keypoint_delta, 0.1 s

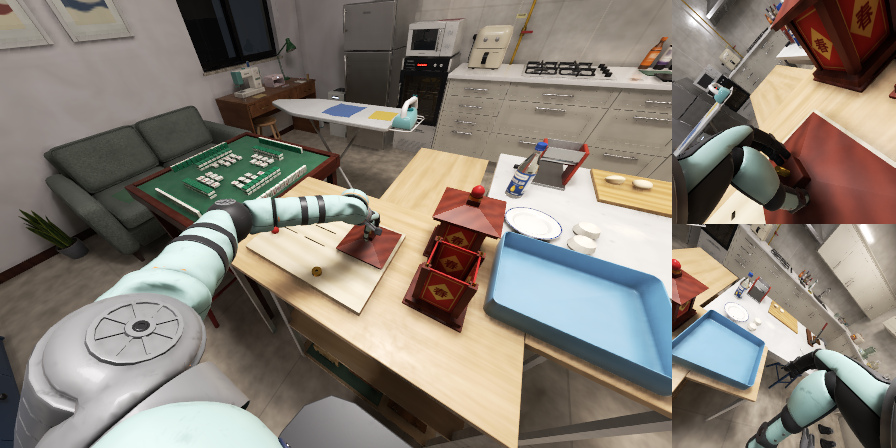R 449 184 17, 0 100 -1, 83 1 55, 81, tips 13 -10 103, 18 89 104, 3 90 105. L 83 538 520, 0 100 0, -54 0 -84, 41, tips 13 -11 105, 18 -65 105, 4 -64 105. Base. Head 33 38. Camera 611, -4 68 73, 100 6 0

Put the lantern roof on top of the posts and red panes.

R500500500 L501501499504501507496501495t500496500i500505500m500505500 B500500500 E499499
